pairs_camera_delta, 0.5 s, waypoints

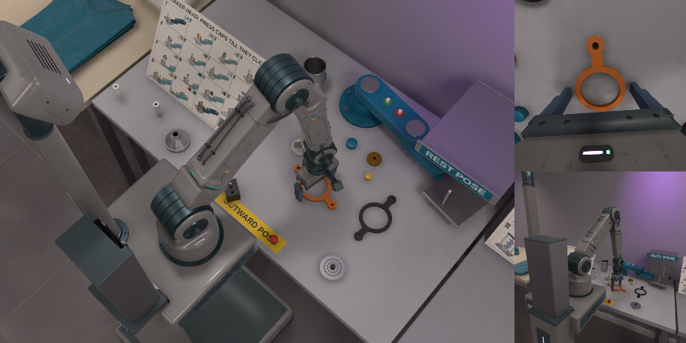R 167 41 1713, 3 46 89, -79 55 -26, 110. Base. Camera 1555, -3 -46 -89

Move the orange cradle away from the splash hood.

position x=+0 y=+0 z=+0 grip=-29 | base forward=+0 left=+0 turn_left=+0.0
